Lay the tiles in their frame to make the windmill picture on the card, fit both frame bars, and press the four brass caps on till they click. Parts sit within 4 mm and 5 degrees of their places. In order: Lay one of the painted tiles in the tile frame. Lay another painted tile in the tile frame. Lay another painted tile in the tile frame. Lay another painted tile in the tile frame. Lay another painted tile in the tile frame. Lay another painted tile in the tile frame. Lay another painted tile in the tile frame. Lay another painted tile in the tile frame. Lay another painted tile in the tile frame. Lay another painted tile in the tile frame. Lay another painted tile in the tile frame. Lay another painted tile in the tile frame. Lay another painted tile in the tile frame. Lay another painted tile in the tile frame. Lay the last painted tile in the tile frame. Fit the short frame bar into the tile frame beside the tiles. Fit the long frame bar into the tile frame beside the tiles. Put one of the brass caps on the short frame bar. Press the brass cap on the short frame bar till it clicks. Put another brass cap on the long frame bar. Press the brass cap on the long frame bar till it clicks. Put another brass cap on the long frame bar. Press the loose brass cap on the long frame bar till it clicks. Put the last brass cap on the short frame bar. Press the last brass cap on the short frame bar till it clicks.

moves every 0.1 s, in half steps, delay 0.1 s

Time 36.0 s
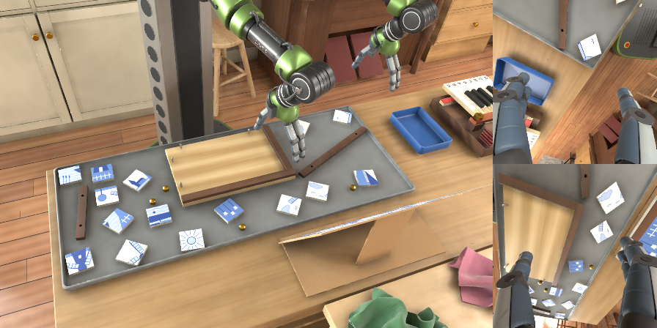C547 R528688449500600500570500429126t500425646i512574647m488574647e483601494 L607688526500600500430500571126t500575645i512426647m488426647e562602572

R497498503 L497498503
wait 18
B501500495
B504499483
B509497468
B513495454
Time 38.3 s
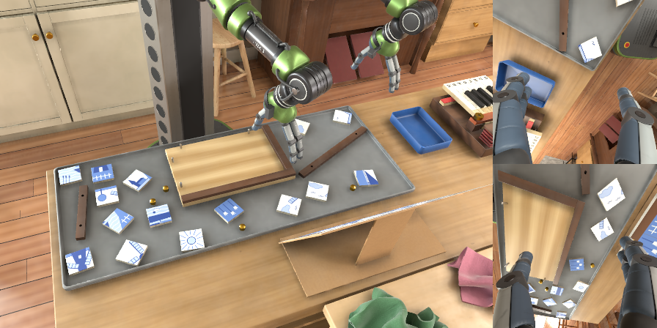C547 R524687446500600500567500426126t500425646i512574647m488574647e479601492 L605688521500600500433500574126t500575645i512426647m488426647e562602565

B516494442
B517493435
L496496499 B518493432
B517493434
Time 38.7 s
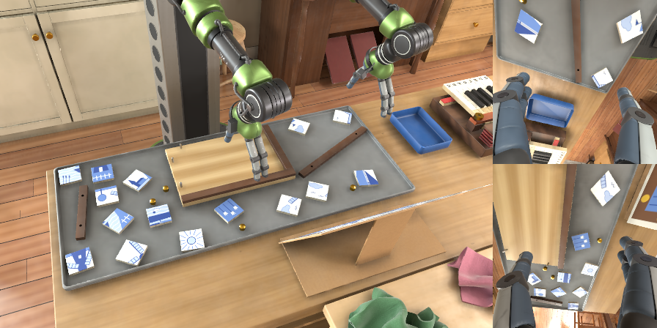C547 R502688431500600500555500417126t500425646i512574647m488574647e467601485 L594688493500600500445500583126t500575645i512426647m488426647e559601546

B515494439
R498494507 B513495449
B510496462
B506498478
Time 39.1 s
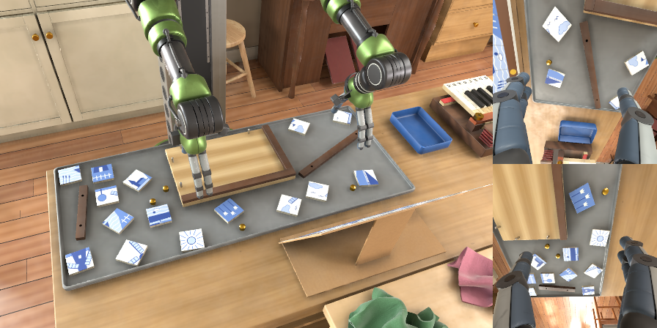C547 R471688419500600500537500407126t500425646i512574647m488574647e446602479 L574688461500600500463500593126t500575645i512426647m488426647e549602519

hold
hold
hold
hold
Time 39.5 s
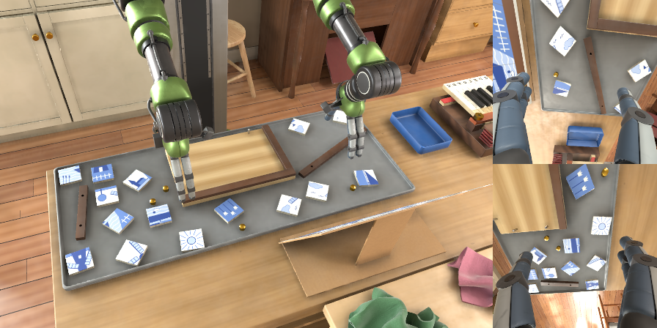C547 R468688418500600500535500406126t500425646i512574647m488574647e445602479 L571688457500600500465500594126t500575645i512426647m488426647e548602518

hold
hold
R501498491495496497500t500506500i500494500m500494500 L501504497497496497500t500493500i500507500m500507500
R509494482490488495500t500512500i500488500m500488500 L504512499492488494500t500488500i500512500m500512500
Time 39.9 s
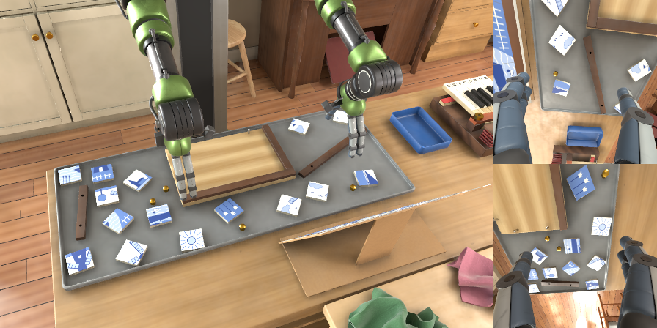C547 R468688418500600500535500406126t500425646i512573647m488573647e445601478 L571688458500600500465500594126t500575645i512426647m488426647e549602518

R517478474489470491500t500511500i500489500m500489500 L506524517492470488500t500489500i500511500m500511500
R522460465488450489500t500511499i500490499m500490499 L504536539493450483500t500489500i500511500m500511500
R529440455487426487500t500511499i500490499m500490499 L502544558491428480500t500489500i500511500m500511500
R532428450486410488500t500511500i500489500m500489500 L497546568488412476500t500489500i500511500m500511500
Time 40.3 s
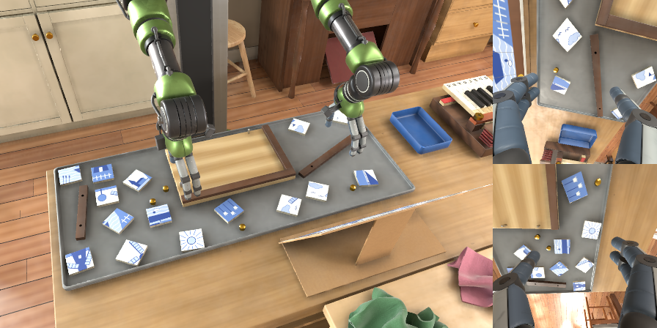C547 R471684412507600494554491416102t500440646i512559647m488559647e447601479 L572693461509600497446507584102t500560646i512441647m488441647e546610527

R531416448487400494500t500512500i500488500m500488500 L487532582487402479500t500489500i500511500m500511500
R525410454489396499500t500513496i500487496m500487496 L476512594486398483500t500489498i500511497m500511497
R515404462494396508500t500512492i500488492m500488492 L463480607484396490500t500489494i500511493m500511493
R505404469497400516500t500512486i500488486m500488486 L453452616484396497500t500488488i500512487m500512487
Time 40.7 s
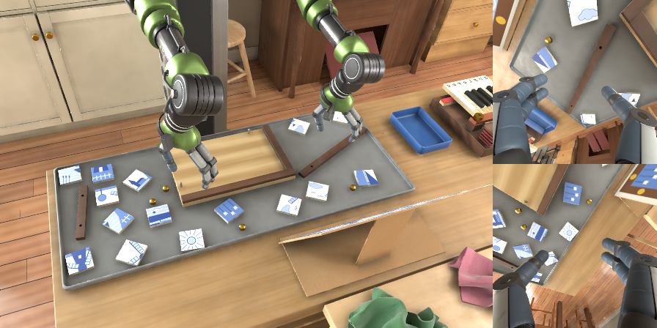C547 R477669403515599494592484464070t500456643i512543644m488543644e450600479 L570698475523597499410522538073t500546645i512456645m488456645e538623551

R495410477500412521500t500504500i500497500m500497500 L450422617484398501500t500493494i500502499m500502499
R489422485503430522500t500501497i500499497m500499497 L448400613485402505500t500494499i500504500m500504500
R491444490502452518500t500502499i500498499m500498499 L454384603486404509500t500498495i500502496m500502496
R494466496502472512500t500509495i500493496m500493496 L459376593487402511500t500496498i500505496m500505496
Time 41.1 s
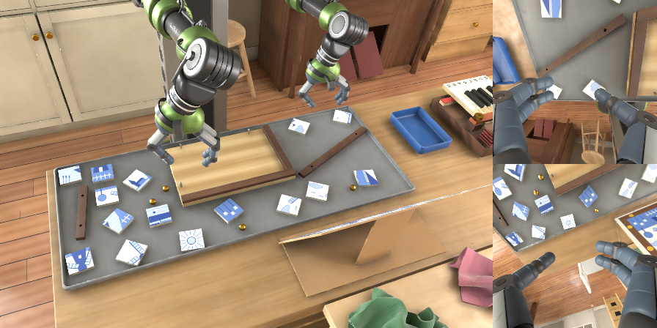C547 R476654398505600500599495514056t500463637i512536638m488536638e453599479 L562684495521598503406522475055t500536638i512463640m488463640e526629578

R496486499t500502497i500500499m500500499 L466372578486400515500t500492497i500506497m500506497
Rt500503499i500498499m500498499 L473374566487402519500t500501499i500498500m500498500
Rt500498498i500501497m500501497 L480388549487412519500t500498498i500501499m500501499
Rt500501499i500499499m500499499 L488408533489426518500t500504497i500499496m500499496
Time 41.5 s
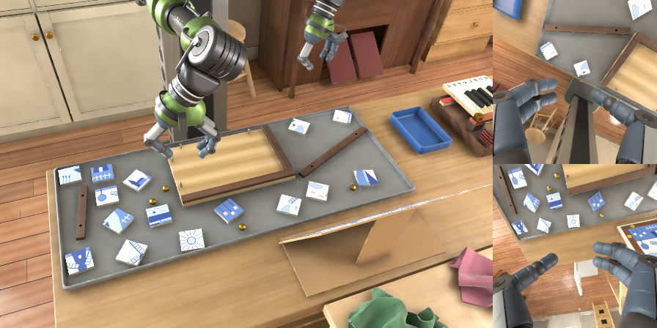C547 R475651398501600501597499523048t500468633i512532635m488533635e453599479 L556662509509600504436509424048t500532634i512467636m488467636e517627592

Rt500506497i500496499m500496499 L492438520492450513500t500500499i500501499m500501499
Rt500500499i500500499m500500499 L495464510496470508500t500502498i500499497m500499497
Rt500502499i500498499m500498499 L497484503499486503500t500498499i500501500m500501500
Rt500495500i500503499m500503499 Lt500502500i500498500m500498500
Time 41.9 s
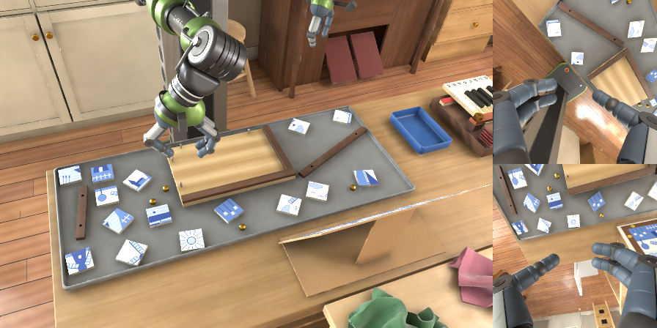C547 R475651398501600501597499523044t500470631i512531633m488531633e453599479 L554651512501600501461501408048t500533632i512468633m488468633e515627595

L501498502t500501499i500499499m500499499
Lt500502500
Li500500499m500500499
hold
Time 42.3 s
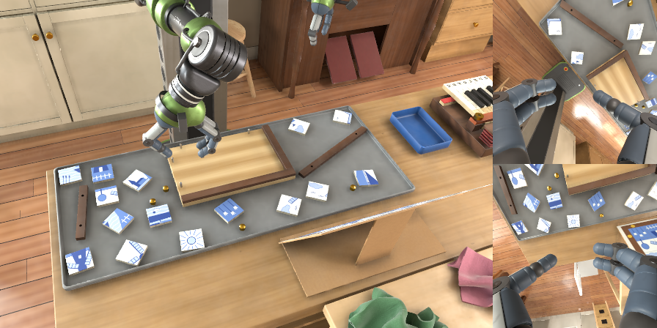C547 R475651398501600501597499523050t500466631i512533633m488533633e453599479 L554651512501600501462501408050t500534631i512467632m488467632e515627595

hold
R499498503 L499498503
R497496505
hold
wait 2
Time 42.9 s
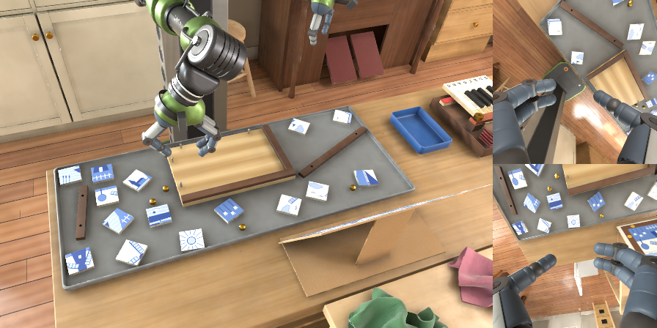C547 R475651398501600501597499522050t500466631i512533633m488533633e453599479 L554651512501600501462501408050t500534631i512467632m488467632e515627595

hold
R500500500 L499502503
R500508500e501506497 L499508503e501510497
R499518503e501518497 L499518503e501520497
R499530503e500532500 L499530503e501534497
R499540503e500542500 L499540503e501544497
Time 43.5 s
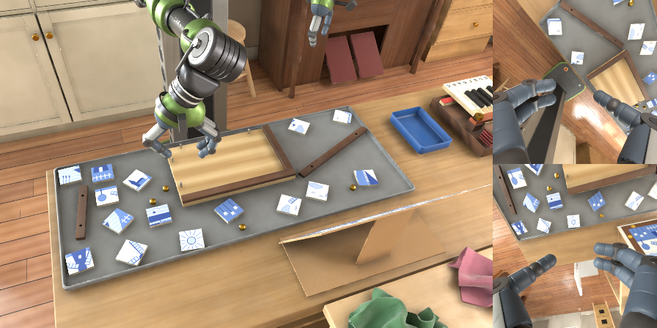C547 R475653398501600501597499523050t500466631i512533633m488533633e453602479 L554653512501600501462501408050t500534631i512467632m488467632e515630595

R499550503e500548500 L499550503e501550497
R499558503e500550500 L499560503e500552500
R499562503e500550500 L501562502e498552501
R499556503e501550497 L499558503e500552500
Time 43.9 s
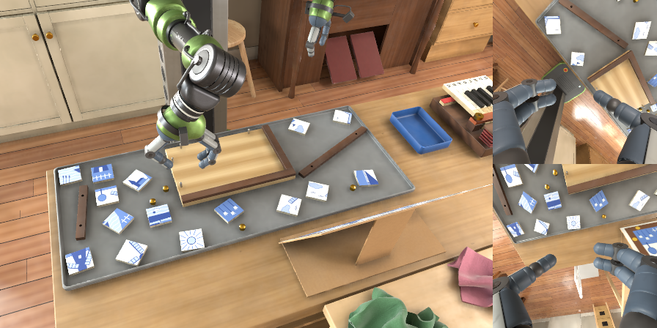C547 R475663398501600501597499523050t500466631i512533633m488533633e453611479 L554663512501600501462501408050t500534631i512467632m488467632e515639595

R499550503e501550497 L499552503e501552497
R499548503e501550497 L499550503e501552497
R499550503e501550497 L499550503e501552497
R498552501e501550497 L499552503e501552497
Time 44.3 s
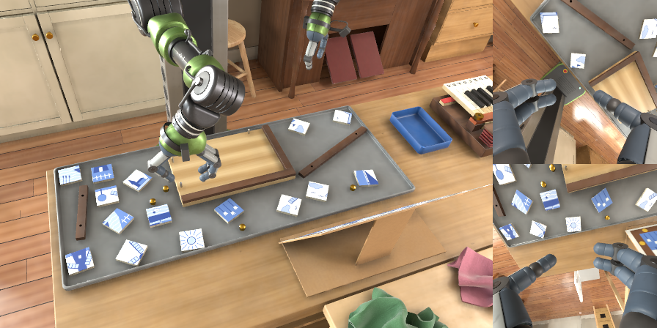C547 R475672398501600501597499523050t500466631i512533633m488533633e453621479 L554672513501600501462501408050t500534631i512467632m488467632e515648595

R498552501e501550497 L498552501e501552497
R498548501e501550497 L498550501e503552497
R499548503e502550499 L500550500e503552497
R499550503e502550499 L501550502e501552497
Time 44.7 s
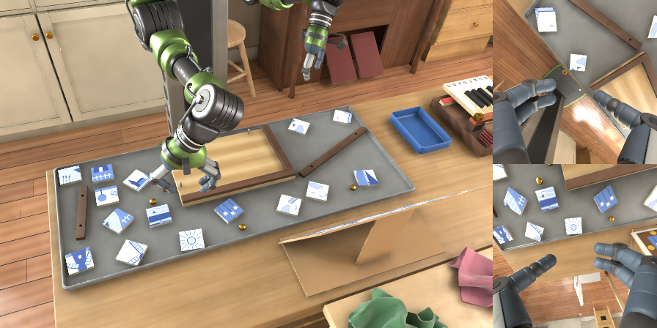C547 R475682398501600501597499523050t500466631i512533633m488533633e453630479 L554682512501600501462501408050t500534631i512467632m488467632e515657595

R499550503e502550499 L499550503e501552497
R501550502e502550499 L499550503e501552497
R501548502e501550497 L499550503e501552497
R501550502e502550499 L499552503e501552497
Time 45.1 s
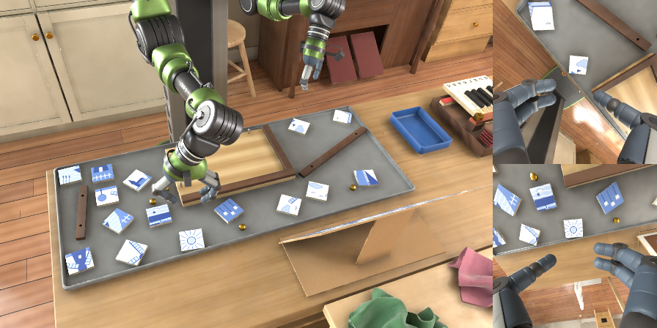C547 R475691398501600500597499523050t500466631i512533633m488533633e453639479 L554691512501600501462501408050t500534631i512467632m488467632e515667595

R499550503e500550500 L499552503e501552497
R499550503e500550500 L499550503e501552497
R499550503e499550498 L500550500e501552497
R498550501e499550498 L500548500e503552497
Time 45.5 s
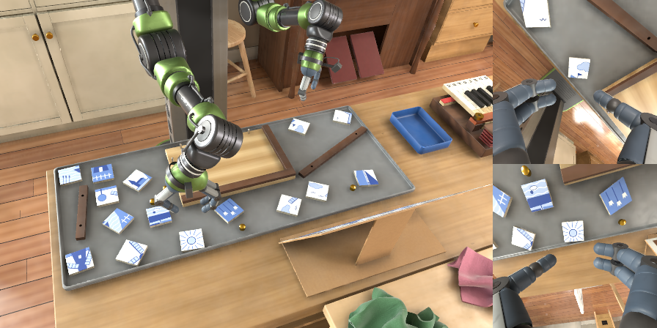C547 R475701398501600501597499523050t500466631i512533633m488533633e453649479 L554701513501600501462501408050t500534631i512467632m488467632e515676595

R498546501e501550497 L500546500e503552495
R498538501e501550497 L499540503e504552494
R499528503e501540497 L499530503e504544494
R499516503e502524499 L499518503e503528495
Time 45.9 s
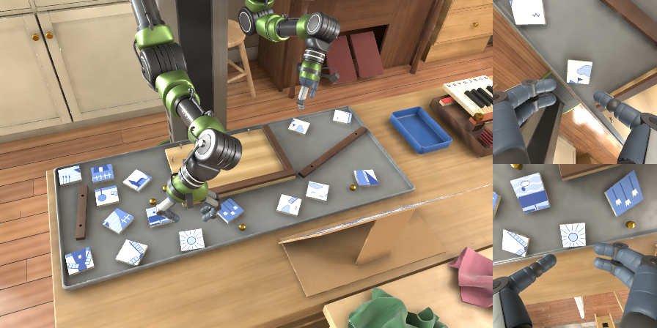C547 R475709398501600501597499523050t500466631i512533633m488533633e453658479 L554709512501600501462501408050t500534631i512467632m488467632e515685595

hold
hold
hold
R499522503 L500504500
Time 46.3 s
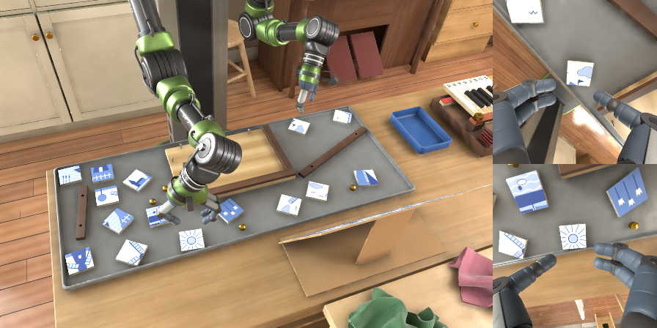C547 R475710398501600500597499523050t500466631i512533633m488533633e453659479 L554710513501600501462501408050t500534631i512467632m488467632e515686595

R499544503 L502510499
R499572503498502501500 L503520497500502500500
R500586500 L503528497
R501580502 L503528497
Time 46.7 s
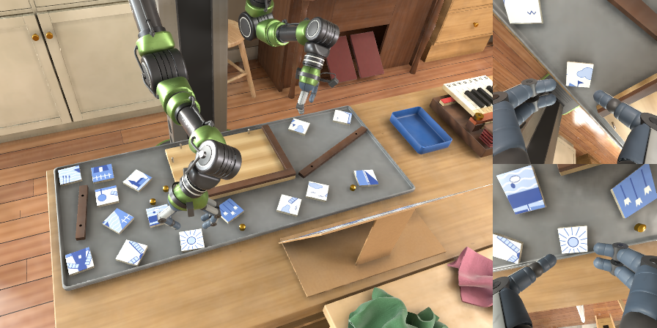C547 R475719398501600500598499522051t500466631i512533633m488533633e453659479 L554713512501600501461501408050t500534631i512467632m488467632e515686595

R499560503 L501520497498502501500
R499540503
R499526503
R499514503
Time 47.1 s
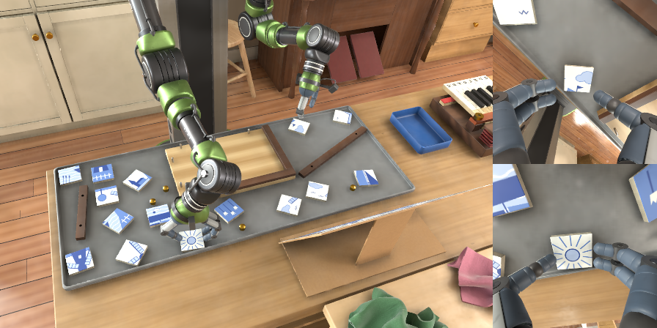C547 R475729398500600500598500522051t500466631i512533633m488533633e454658478 L555716511500600501460501408050t500534631i512467632m488467632e515686595

R499508503t500504498i500496498m500496498
Rt500505499i500495498m500495498
L500500500
Ri500501500m500501500
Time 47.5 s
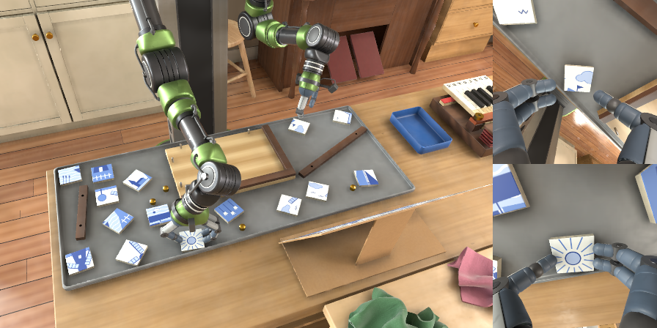C547 R475730398500600499598500522046t500468630i512531631m488531631e454657478 L555716511500600500460500408050t500534631i512467632m488467632e515686595

R499506503t500505500
Rt500504499i500498499m500496499
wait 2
Rm500495499
R499504503
R499502503
hold
R499500503
R499498503
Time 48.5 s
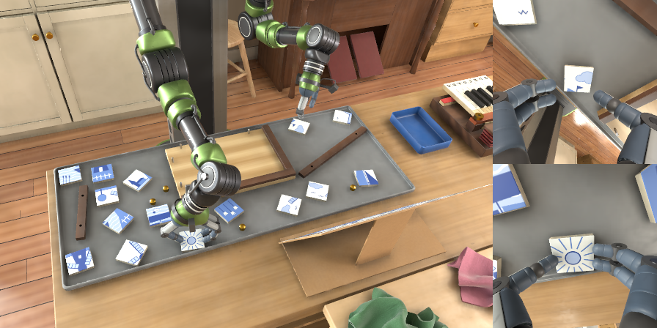C547 R475731398500600499598500522045t500469629i512531631m488531631e454657478 L555716511500600500460500408050t500534631i512467632m488467632e515686595

R499496503t500505498i500497499
Rt500506498m500494498
R499494503
R499492503t500507498i500495499m500493498
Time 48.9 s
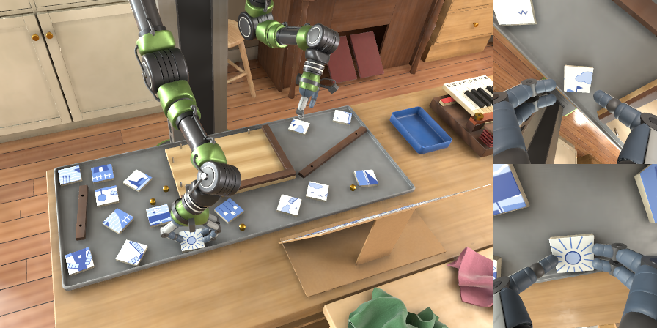C547 R475730398500600500598500522045t500469629i512531631m488531631e454657478 L555716511500600500460500408050t500534631i512467632m488467632e515686595

R499492503
R501492502t500509497
R501490502
R501488502t500510496i500494498m500492497
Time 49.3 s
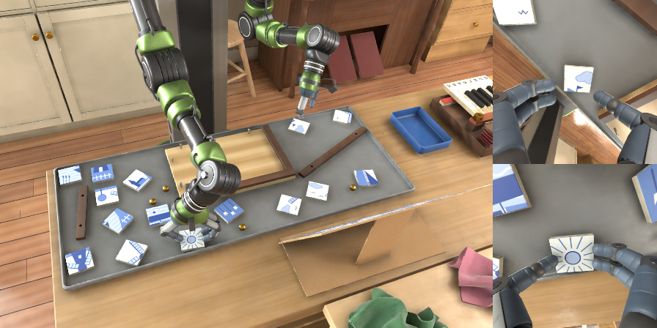C547 R475729398501600500598499522045t500469629i512531631m488531631e454658478 L555716511500600500460500408050t500534631i512467632m488467632e515686595

R499484503
R499474503t500511496i500492498m500490497
R499462504
R504454511500494500500
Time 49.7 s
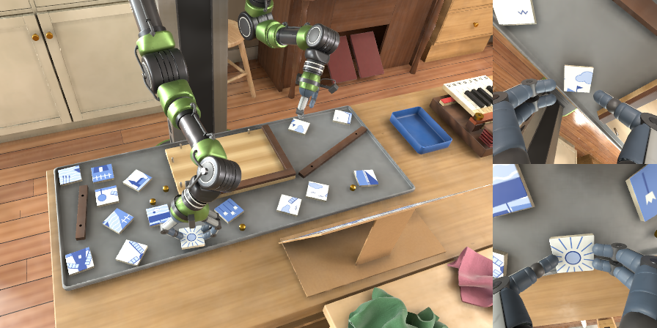C547 R475725398501600500598499522045t500469629i512531631m488531631e453659479 L555716511500600500460500408050t500534631i512467632m488467632e515686595

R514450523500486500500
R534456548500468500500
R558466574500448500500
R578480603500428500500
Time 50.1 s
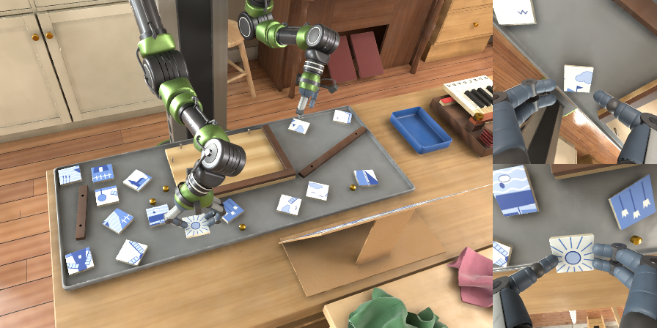C547 R479718403501600500594499534045t500469629i512531631m488531631e453663484 L555716511500600500460500408050t500534631i512467632m488467632e515686595

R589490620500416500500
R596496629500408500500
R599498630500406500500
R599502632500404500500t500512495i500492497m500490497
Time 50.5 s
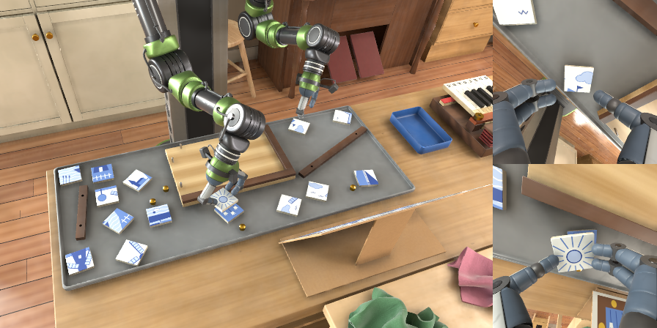C547 R498716427500600500559500581030t500477626i512525629m488524629e452676506 L555716511500600500460500408050t500534631i512467632m488467632e515686595

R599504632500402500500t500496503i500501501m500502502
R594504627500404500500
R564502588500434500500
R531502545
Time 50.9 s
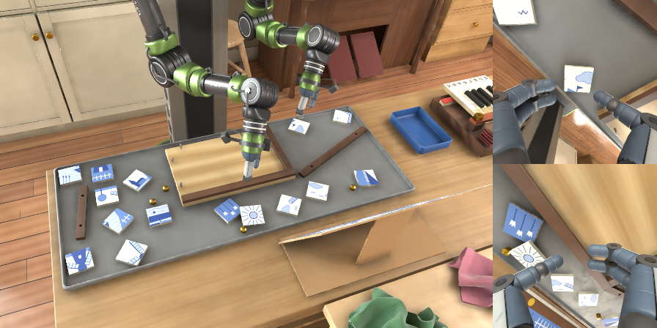C547 R514717449499600499507501600034t500474629i512526630m488525631e450682519 L555716511500600500460500408050t500534631i512467632m488467632e515686595

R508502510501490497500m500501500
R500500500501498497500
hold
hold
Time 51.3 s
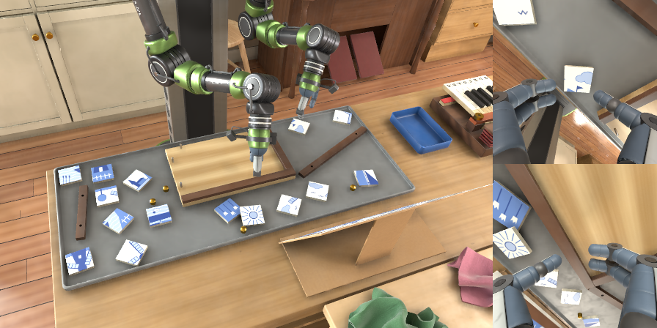C547 R516717450500600500502500600036t500473629i512526630m488526631e450682519 L555716511500600500460500408050t500534631i512467632m488467632e515686595

R499498496500500500500t500494500i500506500m500506500
R498496486500498500500t500492502i500507502m500507502
R497494459500494500500
R496492430500490500500m500503501
R496494398502486499500
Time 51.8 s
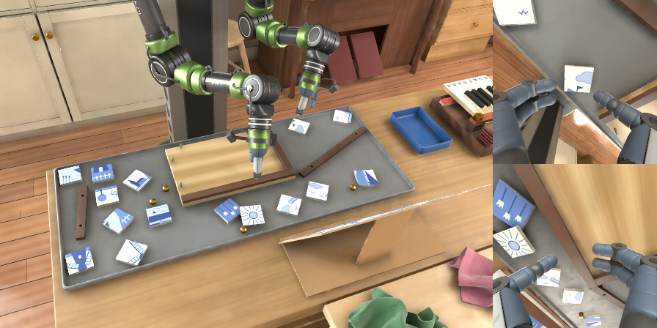C547 R515717447500600500501500600048t500467631i512532632m488532632e450681518 L555716511500600500460500408050t500534631i512467632m488467632e515686595

R495496380502484499500
R493496382500484500500
R493496399500486500500
R494496430499490498500
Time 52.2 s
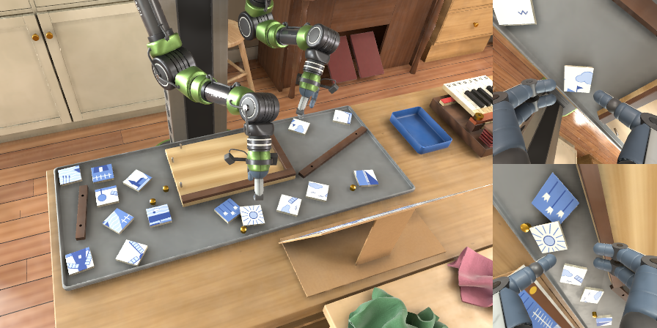C547 R515716425499600501491499600050t500466631i512533632m488533632e456674503 L555716511500600500460500408050t500534631i512467632m488467632e515686595

R496498461499494498500
R497498484
hold
hold
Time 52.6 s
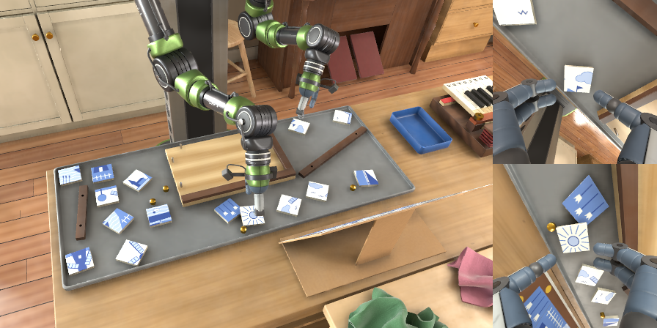C547 R514716418500600501487499599050t500466631i512533632m488533632e457672500 L555716511500600500460500408050t500534631i512467632m488467632e515686595

hold
R496532506498492501500
R492564507498486501500
R492572507498488501500
